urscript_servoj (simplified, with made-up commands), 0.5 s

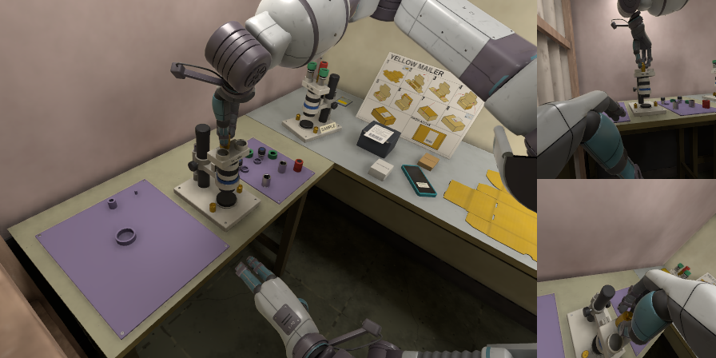R joints 137 38 -110 114 76 -103 140, 693 -176 232, 2 3 -100, 38 -92 -2, 14, tips 22 40 153, 34 74 155, 9 75 154. L joints 1 12 -12 141 28 -42 9, 458 18 30, 32 -60 -74, -89 9 -46, 119, tips 21 14 152, 30 -130 154, 6 -130 154. Torso joints 420. Base. Camera 402 366 636, 22 -72 -65, -91 -39 13
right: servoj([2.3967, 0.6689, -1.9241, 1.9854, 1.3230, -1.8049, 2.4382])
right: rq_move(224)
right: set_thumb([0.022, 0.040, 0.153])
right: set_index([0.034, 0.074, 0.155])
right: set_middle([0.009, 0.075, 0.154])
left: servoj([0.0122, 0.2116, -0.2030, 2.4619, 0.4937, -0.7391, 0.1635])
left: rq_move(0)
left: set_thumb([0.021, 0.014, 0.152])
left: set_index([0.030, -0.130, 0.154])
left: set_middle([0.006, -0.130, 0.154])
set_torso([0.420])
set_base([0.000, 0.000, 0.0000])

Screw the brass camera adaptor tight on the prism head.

right: servoj([2.4053, 0.6529, -1.9395, 1.9703, 1.3510, -1.8165, 2.4586])
right: rq_move(254)
right: set_thumb([0.022, 0.050, 0.150])
right: set_index([0.032, 0.069, 0.153])
right: set_middle([0.009, 0.070, 0.152])
left: servoj([0.0115, 0.2131, -0.2031, 2.4605, 0.4957, -0.7365, 0.1629])
left: set_thumb([0.021, 0.013, 0.152])
set_base([0.000, 0.000, -0.0001])
